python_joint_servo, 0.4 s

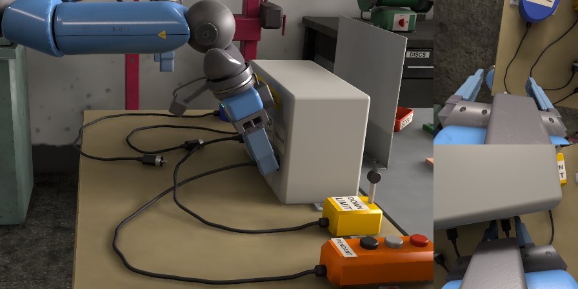R joints 17 29 65 7 -70 -17, 681 -376 924, 43 -1 -90, -2 -100 0, 38. L joints -14 28 81 0 -109 14, 582 92 981, 0 0 -100, 0 -100 0, 94. Torso joints 773. Base. Camera 415 -1226 1250, 21 92 -33, 98 -20 5
right.servo_j([0.304, 0.514, 1.131, 0.126, -1.222, -0.303])
right.gripper.move(0.038)
left.servo_j([-0.241, 0.493, 1.413, 0.000, -1.906, 0.243])
left.gripper.move(0.094)
torso.move(0.773)
base.move(0.000, 0.000, 0.000)

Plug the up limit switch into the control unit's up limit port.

right.servo_j([0.288, 0.441, 1.353, 0.129, -1.369, -0.297])
